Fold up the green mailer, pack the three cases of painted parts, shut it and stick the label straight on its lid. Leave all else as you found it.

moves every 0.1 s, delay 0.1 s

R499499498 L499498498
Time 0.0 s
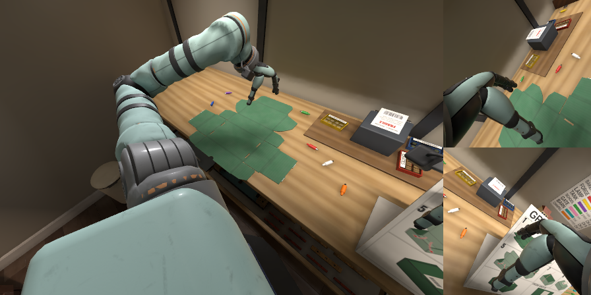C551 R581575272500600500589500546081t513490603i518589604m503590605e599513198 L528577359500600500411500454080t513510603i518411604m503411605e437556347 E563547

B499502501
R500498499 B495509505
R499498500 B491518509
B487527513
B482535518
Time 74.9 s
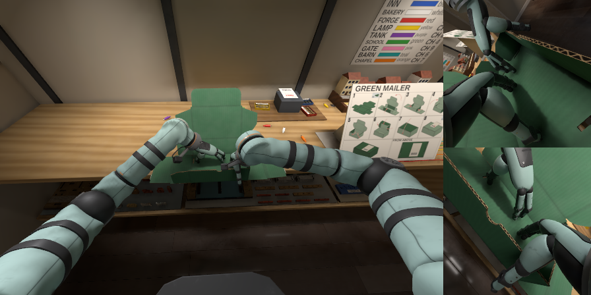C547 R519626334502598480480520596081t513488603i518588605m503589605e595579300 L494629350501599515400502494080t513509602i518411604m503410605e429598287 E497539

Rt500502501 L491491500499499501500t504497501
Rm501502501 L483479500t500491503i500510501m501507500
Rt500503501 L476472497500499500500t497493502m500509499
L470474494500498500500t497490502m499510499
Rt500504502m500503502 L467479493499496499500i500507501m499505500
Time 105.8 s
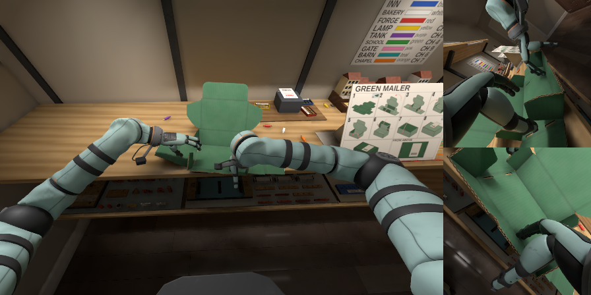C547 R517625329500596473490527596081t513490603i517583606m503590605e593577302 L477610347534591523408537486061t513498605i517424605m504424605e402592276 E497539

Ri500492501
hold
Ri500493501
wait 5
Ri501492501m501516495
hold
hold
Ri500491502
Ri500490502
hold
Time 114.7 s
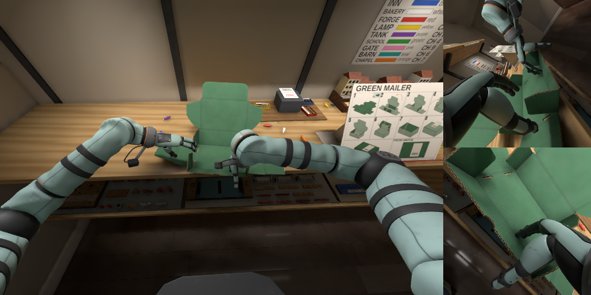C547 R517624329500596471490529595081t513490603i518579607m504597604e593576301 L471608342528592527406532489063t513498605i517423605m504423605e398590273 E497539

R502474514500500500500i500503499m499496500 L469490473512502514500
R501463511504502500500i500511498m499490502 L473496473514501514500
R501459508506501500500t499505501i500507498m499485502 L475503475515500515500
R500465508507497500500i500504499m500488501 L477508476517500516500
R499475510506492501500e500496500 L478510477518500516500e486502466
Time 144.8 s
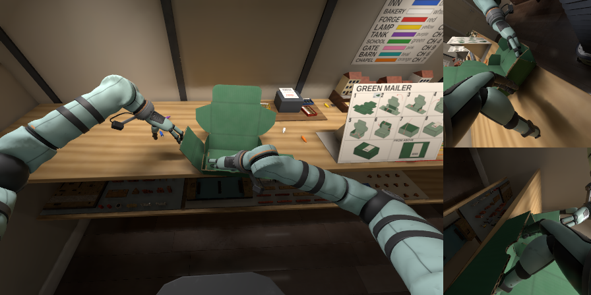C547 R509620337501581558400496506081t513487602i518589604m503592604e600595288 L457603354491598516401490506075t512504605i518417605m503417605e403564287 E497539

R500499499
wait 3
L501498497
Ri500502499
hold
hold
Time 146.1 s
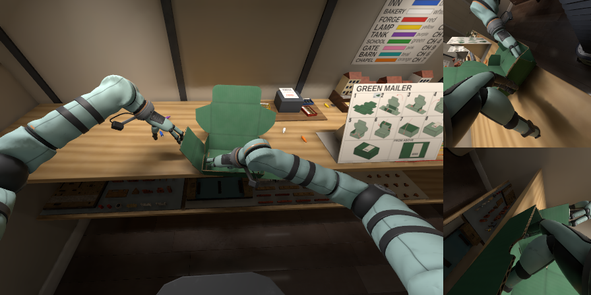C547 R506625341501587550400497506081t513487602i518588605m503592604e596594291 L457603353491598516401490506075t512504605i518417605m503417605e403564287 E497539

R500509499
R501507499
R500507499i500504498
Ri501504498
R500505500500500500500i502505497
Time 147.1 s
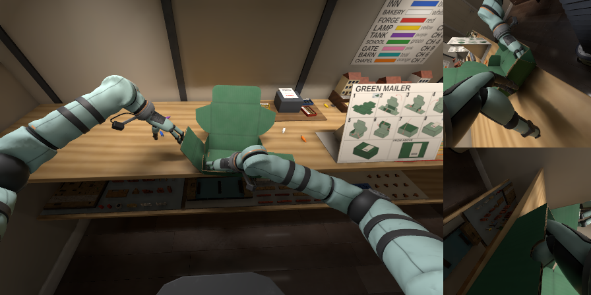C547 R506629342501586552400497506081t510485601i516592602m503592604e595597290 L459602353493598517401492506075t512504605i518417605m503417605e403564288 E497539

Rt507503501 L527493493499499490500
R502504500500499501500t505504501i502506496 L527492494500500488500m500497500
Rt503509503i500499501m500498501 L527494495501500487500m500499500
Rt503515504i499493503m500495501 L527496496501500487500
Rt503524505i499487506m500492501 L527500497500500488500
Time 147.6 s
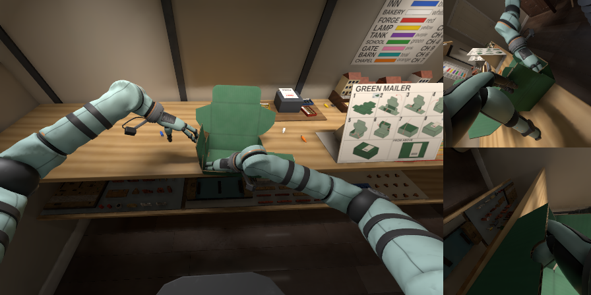C547 R506630342502586552400498506081t509486601i518596599m503590604e595597290 L474599350514598517401513505078t512506605i518415605m503415605e405570288 E497539

Rt503529505i499485505m500492501 L528504498499500489500t500498500i500502500m500502500
Rt504524504i500488504m500495501 L526509499499500489500t500496501i500502501m500501500
Rt506514503i500492502m500500501 L524512500500500489500t501489502i500507501m500504500
Rt508505502i500496502m500504500 L522516502500500490500t501480502i499511502m500507500
Rt508500501i500498501m500505499 L519518504499500492500t501473500i499516501m500510500
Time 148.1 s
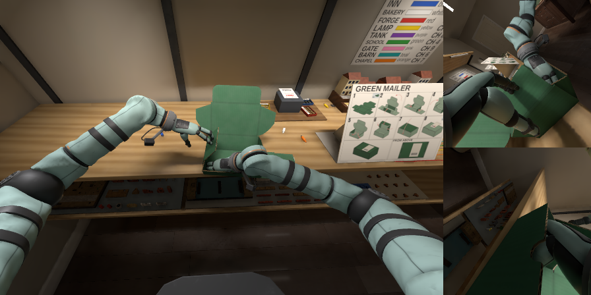C547 R506629342501585552400498505076t504499604i517593601m503583606e595597290 L487604350532593516405532505068t513500606i518421607m503418605e409578289 E497539

Rt508497501i500499501m500506499 L512512503500500495500t501477498i499514500m500508500
Rt508493499i501495502 Lt501484497i500511499m500506500
Rt508492499i501496502m500505499 Lt499510498i500499498m500506500
Rt509491499i501497502 Lt499520500i501492498m500499500
Lt499525500i501484497m500493500
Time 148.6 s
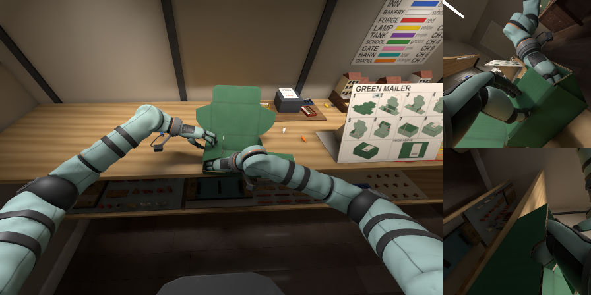C547 R506630342500585552400497505081t504497604i517592602m503588605e595597290 L491608351538591516408538505036t513480605i517434606m503429605e414584288 E497539

Rt508494499i501498501m500503499 L501500500i501483498
Rt507496499 Li500486498
Rm500503499 Lt500502500i500493499m500499500
R501499501i501498501 L501500500
R501492502500502500500t507497500 L501501502t500500499i500503501
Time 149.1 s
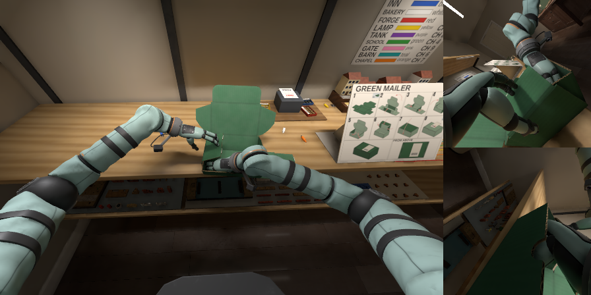C547 R506629342500586552400497505081t506491602i517593602m503589605e595597290 L491608351538591516408538505069t513500605i518415604m503422605e413584288 E497539

R509488503499502500500 L502502503500501500500t500498500i500507502m500501500
R521488502497501500500 L502502502t500490500i500513502m500504500
R530486502494500500500t501498500i500501500m500501500 L502502500t501483500i499516501m500507499
R533479504490500500500 L503503499t501481500i499517501m500507500
R531470505488500501500 Lt500506500i500502500m500498500
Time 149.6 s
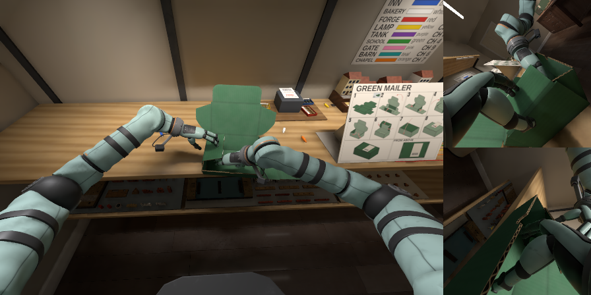C547 R515624343501589546400497507081t512487602i518592603m503592604e601591289 L492609352539591515408538506051t513489605i517424605m504426605e415585288 E497539

R526463507487500501500i500499500
R521463507487502502500t500495497i500505497m500507496 L500502500t499515499i501495499
R519467506487505504500t500494497m500507496 L500501500500500501500t500507499
R518474505488509507500 Li501499500
R517482503490514509500t500498498i500502498
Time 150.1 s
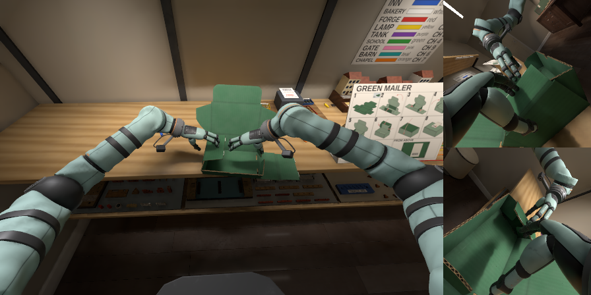C547 R528607346498597524401494513081t513483600i518596601m504597601e610575291 L492610352538591515408538506063t513498604i518422605m503423605e416585288 E497539

R517489502490517510500 Li500501501
R517493502490519511500 Lt500499500i500502501
R517494502491520512500
R517495502491520512500e513504485 Li500502500
R517496502491520512500 Li500503500
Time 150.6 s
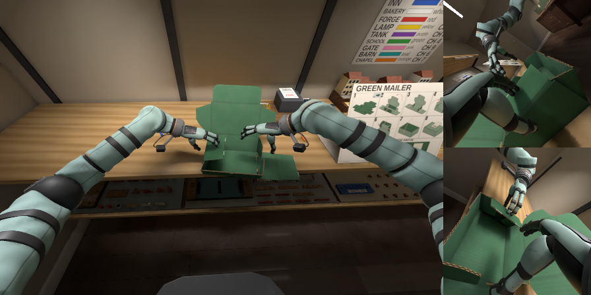C547 R537602348483598509414481547081t513482599i518597599m504598600e618572285 L492610352538591515408538506062t513498604i518422606m503423605e415585288 E497539

R516496501491519512500t500499500i500502499m500501499
R513497501491518513500t498494497i500507496m500506496
R510498501490517514500 Li500503500
R506501500489515515500t498495497
R502503500489513517500t500497497 Li500503500
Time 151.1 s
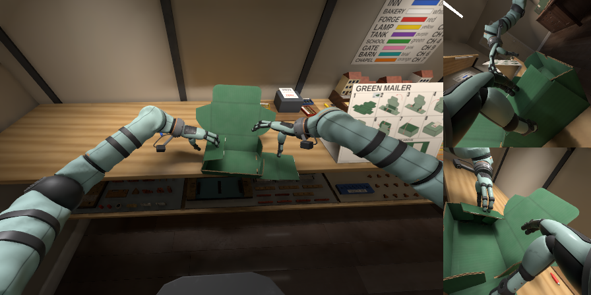C547 R544601349460592500442475577081t511477597i518603596m504603597e624573278 L492610352538591515408538506062t513498604i518423605m503423605e415585289 E497539

R499504499489512518500t502498498
R498504499489512519500 Li500503500
R498504499490512519500
R498505499490512519500 Li500503501
R497505499489512519500
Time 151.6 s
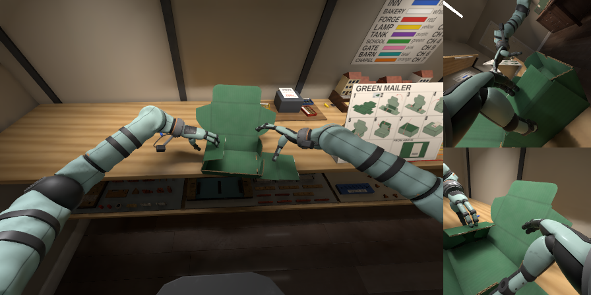C547 R543604349427569495474479594081t513475594i518604595m504604597e626581271 L492610352538591515408538506061t513498604i518424605m503423605e415585289 E497539

R497505498489512519500i500498501m500499501
R497505498490511519500t500502501m500499500
R495505499492509520500t500506503i500494503m500497501
R493506499494506521500t500502501i500498501m500498501
R492506499497503523500t500503502i500497502m500498501
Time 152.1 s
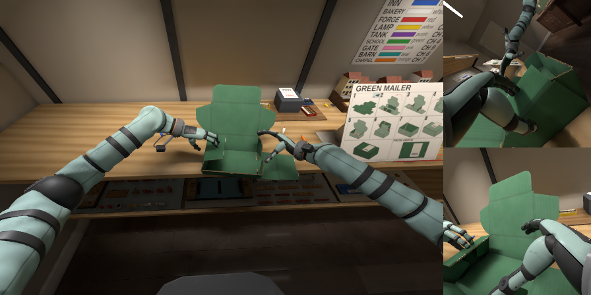C547 R540606349407536500497492600081t513478596i518599598m504602597e623592265 L492610352538591515408538506061t513498604i518424606m503423605e415585289 E497539

R494504499499502518500t500510505i500493503m500496502
Rt501519508i499486505m500492502
Rt500497499i500503499m500501501 Li500502499
Rt500492496i500507497m500503499
R499499499
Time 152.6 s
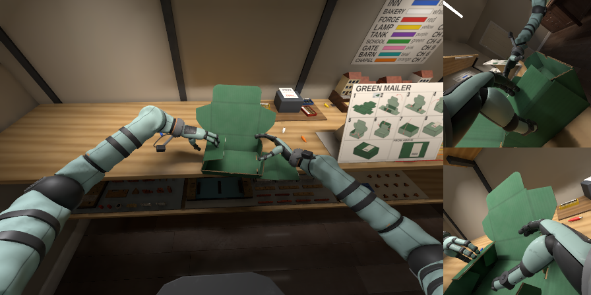C547 R539607349402521501500493600081t513487601i517594600m504598599e618603261 L492610352538591515408538506061t513498604i518424605m503423605e415585289 E497539

hold
R499499499t500499500i500500501 L499499499
R499502499500501500500t500504502i500497502m500498501 L497499499i500502501
R499505499501502500500t500501501i500499500m500501500 L496499499
R499506499i500499500m500499501 L495499499
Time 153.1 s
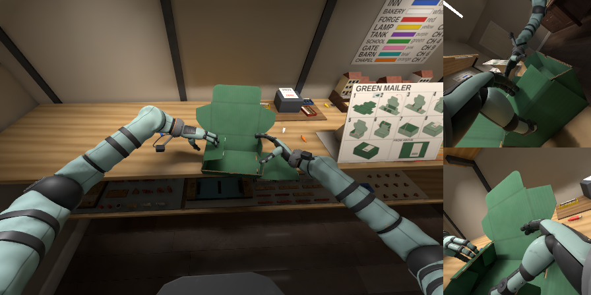C547 R538608349402521502501492600081t513480598i518599599m504600598e617603261 L492610352538591515408538506062t513498604i518423605m503423605e415585289 E497539

R499506499502500500500i500501499 L495499499
R499506499503499500500 L495499500
R500506499t500502501i500497502m500496502 L496500500
R501503499501500500500t497503502i500498501m500499501
R501501499502500500500t495509504i500494503m500497501 L499500499
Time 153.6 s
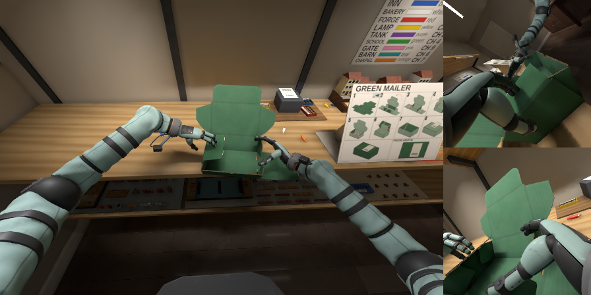C547 R539612349402521503501490599081t518481599i518597599m504598600e614608259 L490610353538591515408538506061t513498604i518423605m503423605e414585288 E497539

Rt495518506i500489504m500494502 Le499497502
R500501498t496525505i500485504m500491502
R501500498502500500500t496521503i500487503m500492502 Li501503500
Rt496517502i500489503m499491503
R500500499t497515501i500489504m499490504
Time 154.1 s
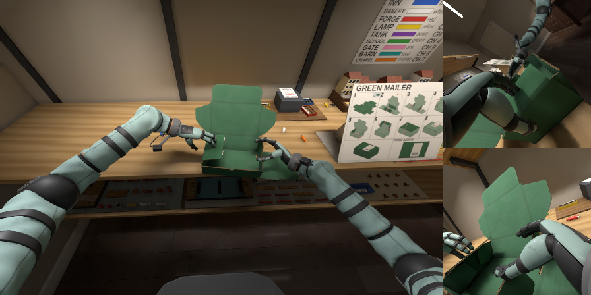C547 R539612349402521503501487599068t517506605i518582604m504591602e613609258 L490610352538591515408538506061t513498604i518424605m503423605e414584288 E497539

R500500499501499500500t498513501i500489504m499490504
R500500498502499500500t499517497i500483500m499483501
R500500498
R500500499501500500500t498485499i500504498m499492500 Li500502500
R500500499501500500500t498488500i500502499m499489500
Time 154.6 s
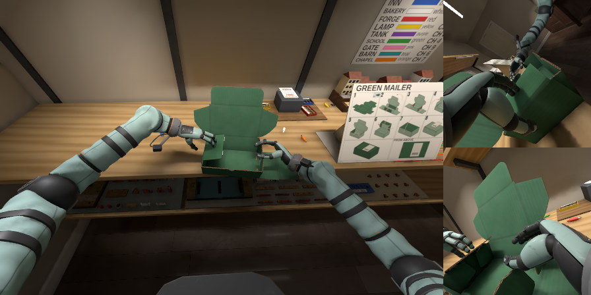C547 R540612348402521503500485599029t514526604i517562606m504573605e612611257 L490610352538591515408538506061t513498604i518424605m503423605e414584288 E497539

R500501499501500500500t498481500i500508499m499495500 Li500501500
R499502498501500500500t497490499i500500499m499492499
R499502498502499500500t496490499i500501500
R499501498502499500500t498501500i500495500m500495500
R499501499502500500500t499510499m500499500
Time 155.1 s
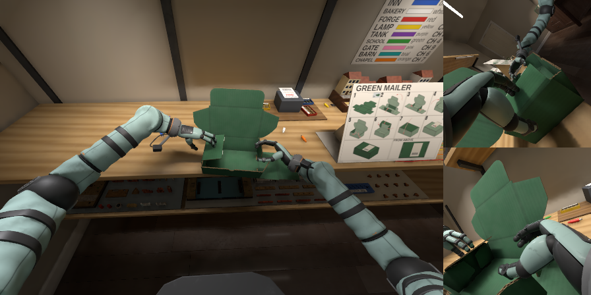C547 R540613348402521503499481598047t513507604i518569605m504565605e610612257 L490610352538591515408538506061t513498604i518424605m503423605e414584288 E497539

R499502499t501521498i500490499m500497500 Li501500501
R499502499501500500500t502529493i500485497m499493498
R500501499502499500500t502526493i500484497m499490498
R500501499502499500500t501519494i500487497m499489498
R500502499502500500500t501511497i500491498m499490499
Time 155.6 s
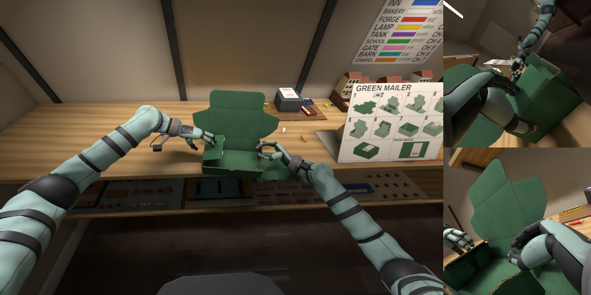C547 R540613348402521503498478597005t515537599i518551603m504559603e608614256 L490610352538591515408538506061t513498604i518424606m503423605e414584288 E497539

Rt500505499i500494498m500492499
Rt499499501i500497499m500496500
R499500499t499494503i500499501m500500501 Li500499499
Rt499490503i500502501m499502501
Rt499489504i500503502m499503501
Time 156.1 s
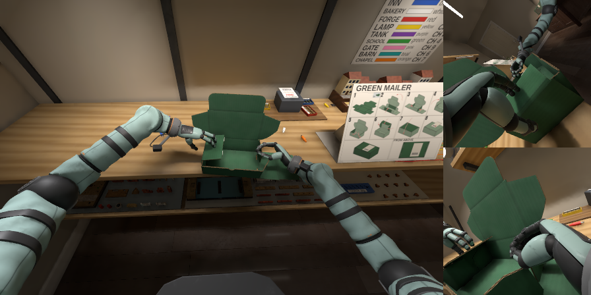C547 R540614348402521503498476597000t514538600i518549603m504552604e607615256 L490610352538591515408538506061t513498604i518424605m503423605e414584288 E497539

Rt499489503i500504501m499503501
Rt499491503i500504501
Rm500502501 Li500499500
Rt499495501i500503501
R499501499500500501500t499496501m500502501
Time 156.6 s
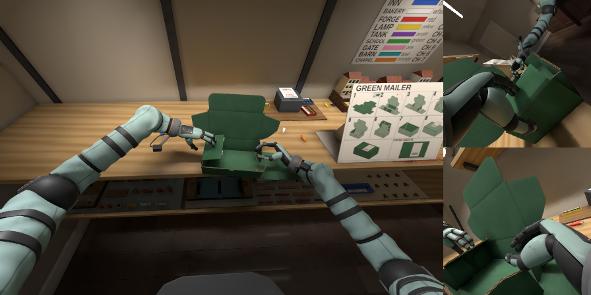C547 R540614348402522503498476597014t514528604i518554605m504555605e607615256 L490610352538591515408538506061t513498604i518424605m503423605e414584288 E497539

R499500499495500501500t499496500
R498498499489500501500 Li499500500
R498496499485500502500t499497500i500501500
R500495499484500502500
R500496498484500502500t499493501i500506500m499505500
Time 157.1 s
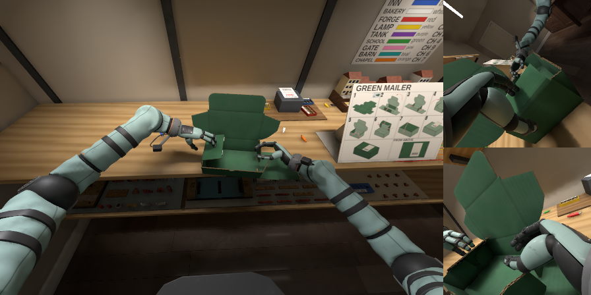C547 R540612348402520499498496600020t513523604i518556605m504557605e615607259 L490610352538591515408538506062t513498604i517423605m503423605e414584288 E497539

R499496498485500501500t499498501i500501500m499501500
R500497497490500501500t500493500i500506500m499506499
R500499496t500499500i500501500m499503500
R499500496499500500500t500494500i500506500m498507500 Li501500501
R499500497t500499500i500502500m498505500
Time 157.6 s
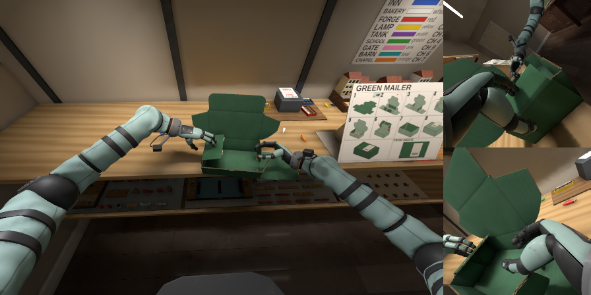C547 R540611347402518496498509600031t513518605i518561605m505562605e620600262 L490610352538591515408538506062t513498604i517423605m503423605e414584288 E497539

R499499496t500494500i500506500m498508500
R499500496t500499500i500502500m498505500 Li501501500
R499500496500500500500t500494500i500505500m497507499
R499500496t500498500i500501500m497503500
Rt500493500i500506500m497506499 L500499499
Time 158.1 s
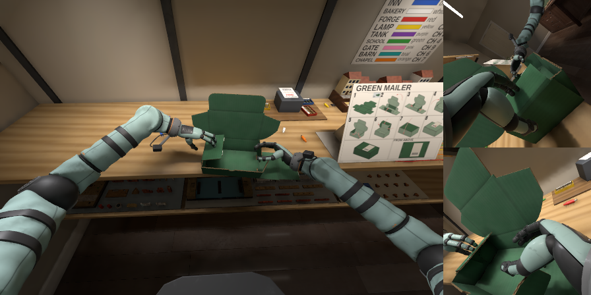C547 R539611346402518496498508600043t512513605i518566605m504571605e620600261 L490610352538591515408538506062t513498604i518423606m503423605e414584288 E497539

R500500497t500497500i500501500m498503500
R499500496t500493500i500507500m498507500
R499500496500500500500t500496500i500502500m498503500
R499500496t500493500i500507500m498507500
R499500496i500504500m498503500
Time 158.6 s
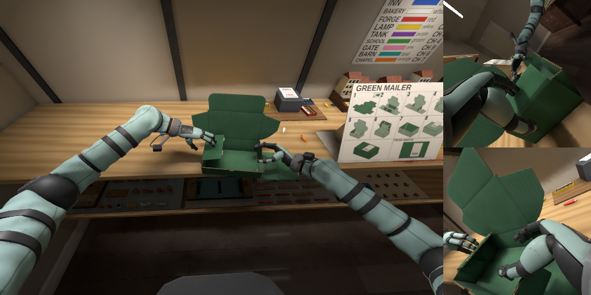C547 R539611344402519497498507600056t512506605i518572606m503578605e621600260 L490610352538591515408538506062t513498604i518423606m503423605e414584288 E497539

R498500496t500493500i500508500m498507500
R497500496t500493500i500507500m498503500 Li500501499
R497500496t500493500i500508500m498508500
R497500496500500500500t500494500i500506500m498504500
R497500496t501494499i500506499m498509499 Li500502500
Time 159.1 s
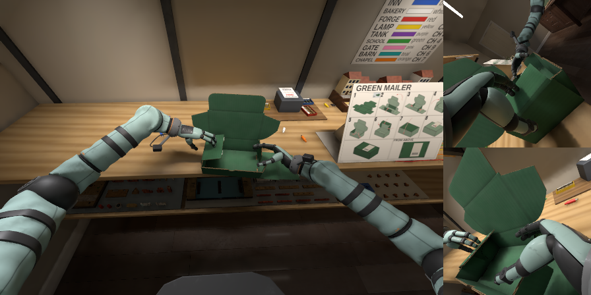C547 R538611343402519497498507600077t512496605i518583606m503588605e621600259 L490610352538591515408538506062t513498604i518423605m503423605e414584288 E497539

R497500496t501494498i500505498m498505499
R497500496t500494498i500506498m498509498 Li500502501
R497500497t500492497i500507497m498506498
R497500497t500494497i500508496m498506497
R497500496500500500500t500491495i500510494m498509493
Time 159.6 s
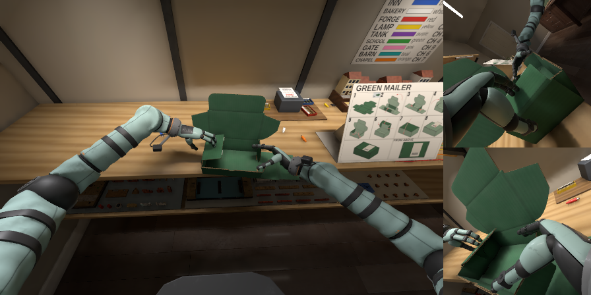C547 R537611342402519497498506600081t513487602i518590604m503599602e622600259 L490610352538591515408538506062t513498604i518423605m503423605e414584288 E497539

Rt500489493i500513492m498512490
Rt498491494i500512492m498510490
Rt500494496i500509494m498507492 Li500502500
Ri500507494m498503495
Ri500506495m498500498
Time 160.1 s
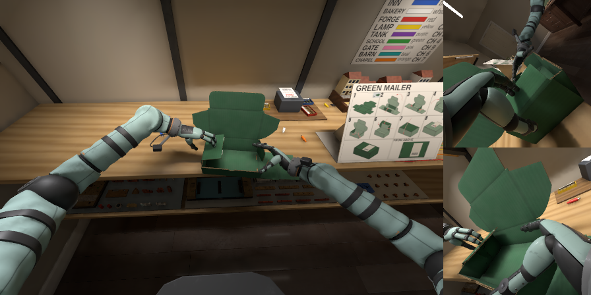C547 R536611341402519497498506600081t512475595i518601599m503611591e622600259 L490610352538591515408538506061t513498604i518423605m503423605e414584288 E497539

Ri500505496m498498501
Li501502501
R498500499501500502500t500499499i500504496m498498503
R498501499505500505500i500504496m498497503
R498503498509500507500t500499499i500504496m498497503
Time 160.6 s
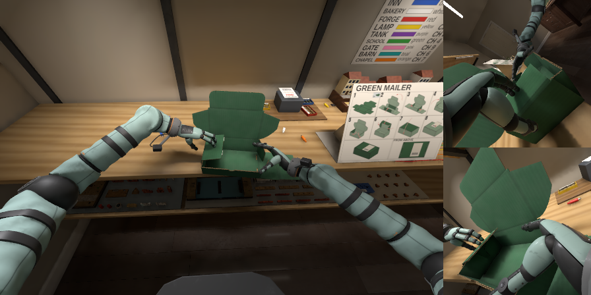C547 R536612341402518498498503600081t513474594i518604597m504609592e621601258 L490610352538591515408538506061t513498604i518424606m503423605e414584288 E497539

R498504498511501507500i500504496m498497502
R498503499511501506500t500501501i500502498m498496504 Li500502500
R498503500509501504500m498496503
R498504500507501503500t496505503i500496501m500497503
R498503501504501502500t494502501i500495501m501499500
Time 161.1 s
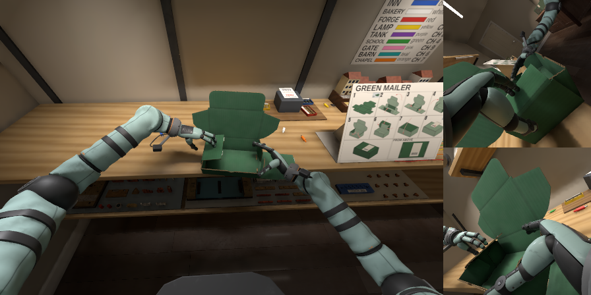C547 R535613341400508501500485599081t520473594i517604597m502604596e606618250 L490610353538591515408538506061t513498604i518424606m503423605e414584289 E497539

Rt492507504i500490504m502498500 Li500502499
R500502502502500500500t493514507i500486504m501495501
Rt493522509i500479506m500492502
R500502502t493521508i500482505 Li499502500
R500502502503501501500t492518506i500484505m499493503
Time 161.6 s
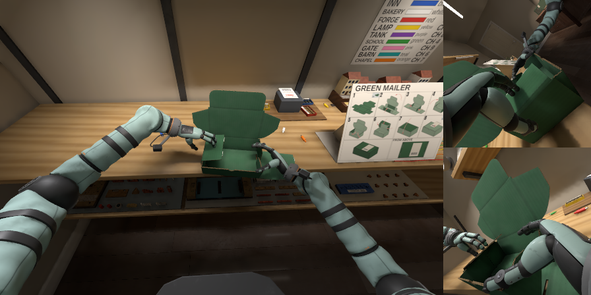C547 R536613342400508501500483599081t524490602i517581605m504597598e604619250 L490610353538591515408538506061t513498604i518424605m503423605e414584289 E497539

Rt491517504m499492504
R499501500t490513502i500491502 Li499502501
R499501500502500500500t491510501i500494501m500495503
R500501500t492509500m500494503
Rt492508502i500502500m500490504
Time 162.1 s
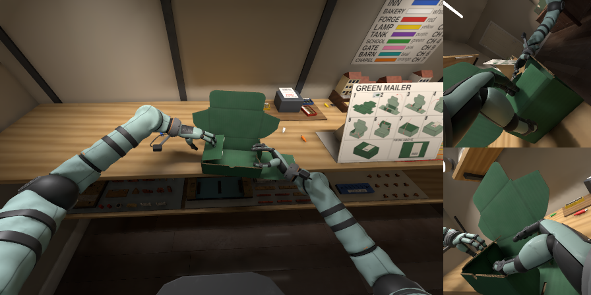C547 R536613342400508502500481598058t522509605i517569608m504590602e603620250 L490610353538591515408538506061t513498604i517424605m503423605e414584289 E497539

Rt492499502i500508500m500494504
Rt492491501i500511499m500498502
Rt492486499i500511498m500503500 Li501501500
Rt492486498i500508498
Rt492487498i500507499m500503500
